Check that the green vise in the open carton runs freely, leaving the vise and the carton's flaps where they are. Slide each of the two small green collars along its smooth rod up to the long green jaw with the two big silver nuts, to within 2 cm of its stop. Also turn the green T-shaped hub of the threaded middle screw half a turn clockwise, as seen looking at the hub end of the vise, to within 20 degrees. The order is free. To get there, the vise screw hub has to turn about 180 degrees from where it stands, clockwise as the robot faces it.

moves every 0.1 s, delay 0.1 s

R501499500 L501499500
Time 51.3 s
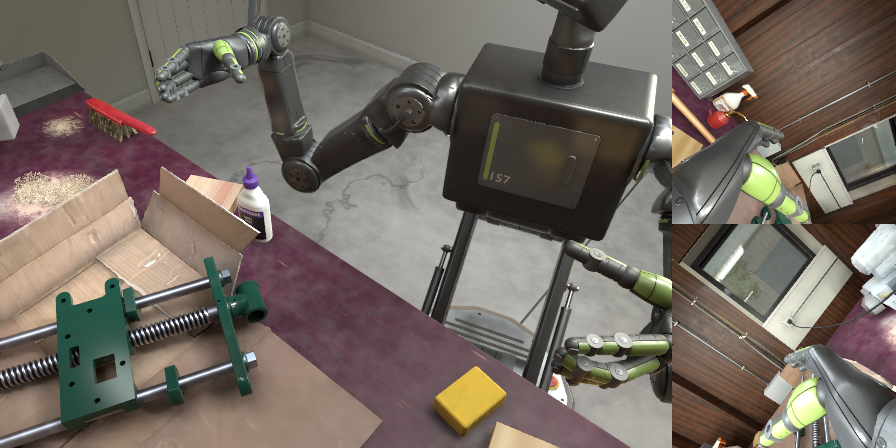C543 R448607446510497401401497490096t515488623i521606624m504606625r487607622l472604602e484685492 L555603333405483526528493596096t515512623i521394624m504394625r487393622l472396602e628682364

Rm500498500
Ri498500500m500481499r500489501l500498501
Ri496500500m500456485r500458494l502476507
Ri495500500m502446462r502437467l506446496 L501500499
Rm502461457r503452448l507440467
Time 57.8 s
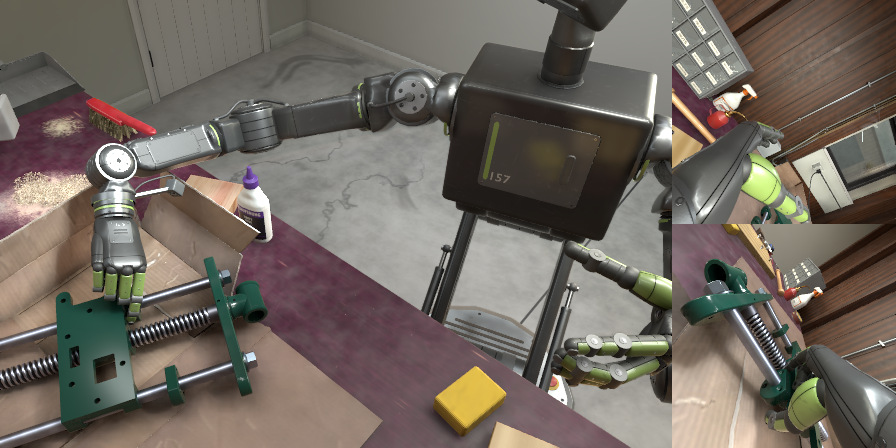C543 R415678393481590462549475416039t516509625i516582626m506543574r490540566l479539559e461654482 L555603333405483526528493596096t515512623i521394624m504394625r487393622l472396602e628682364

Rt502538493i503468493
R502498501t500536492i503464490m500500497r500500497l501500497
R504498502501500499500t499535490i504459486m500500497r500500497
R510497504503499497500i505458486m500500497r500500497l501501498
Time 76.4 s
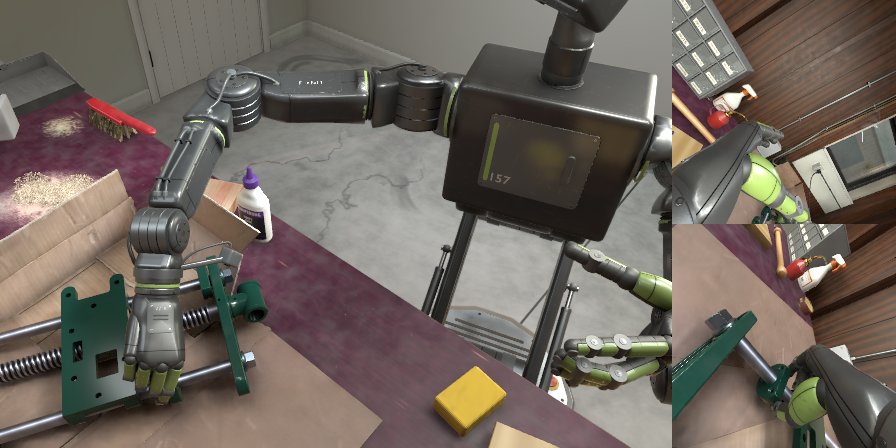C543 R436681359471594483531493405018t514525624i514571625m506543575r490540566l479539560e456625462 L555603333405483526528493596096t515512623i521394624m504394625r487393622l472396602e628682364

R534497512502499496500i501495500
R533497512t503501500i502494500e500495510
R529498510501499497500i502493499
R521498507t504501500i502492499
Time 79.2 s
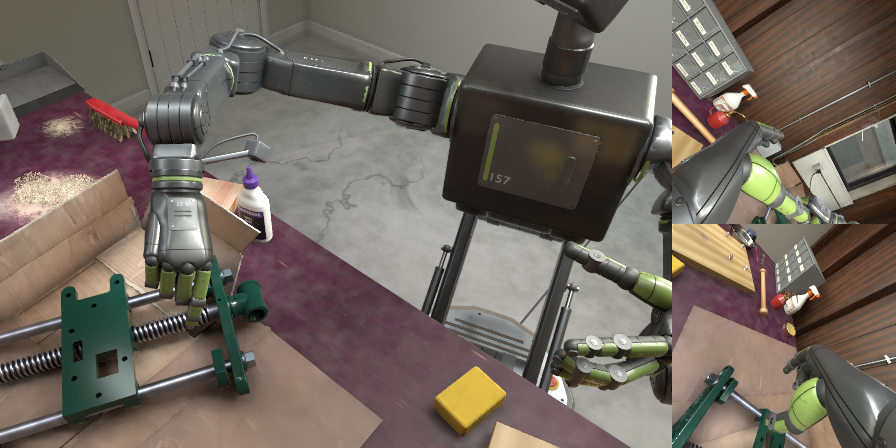C543 R451642366478596485532493405042t515508625i515586625m506543575r490540566l479539560e458612467 L555603333405483526528493596096t515512623i521394624m504394625r487393622l472396602e628682364

hold
hold
hold
hold
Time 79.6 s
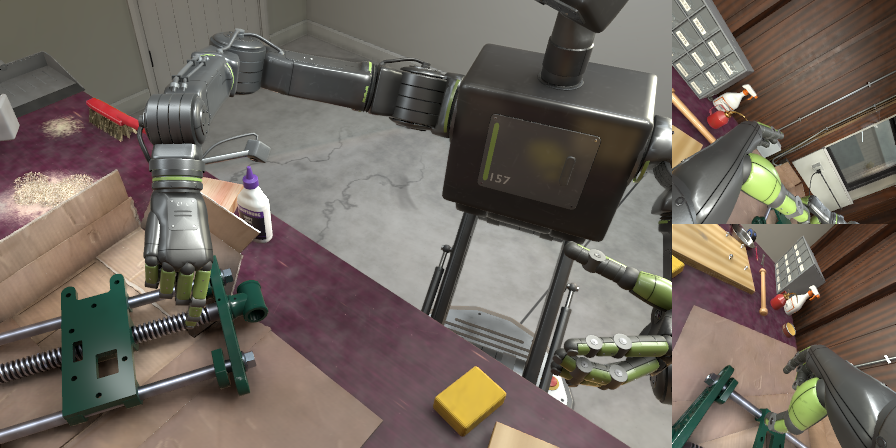C543 R451642366478596485532493405042t515508625i515586625m506543575r490540566l479539560e458612467 L555603333405483526528493596096t515512623i521394624m504394625r487393622l472396602e628682364

hold
hold
hold
hold
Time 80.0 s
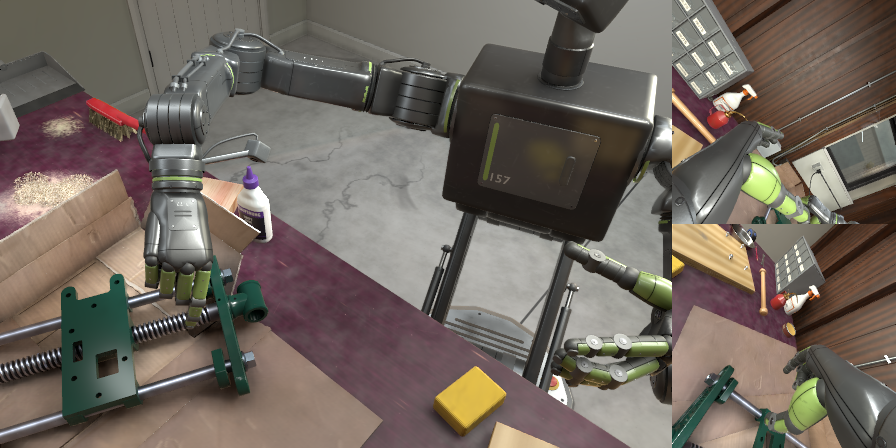C543 R451642366478596485532493405042t515508625i515586625m506543575r490540566l479539560e458612467 L555603333405483526528493596096t515512623i521394624m504394625r487393622l472396602e628682364

done
